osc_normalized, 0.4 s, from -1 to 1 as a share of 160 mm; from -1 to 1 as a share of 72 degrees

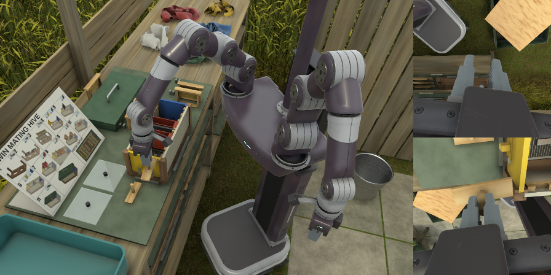R 490 -39 226, 1 1 -100, -57 -82 -1, 11. L 139 439 269, -1 1 -100, 78 63 0, 24. Base. Camera 639 719 1151, -31 -61 -73, -91 42 3

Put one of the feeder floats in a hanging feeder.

[-0.294, -0.513, 0.163, 0.010, 0.016, 0.416, 1.00, -0.001, -0.002, 0.001, 0.000, 0.000, 0.000, 0.49, 0.000, 0.000, 0.000]
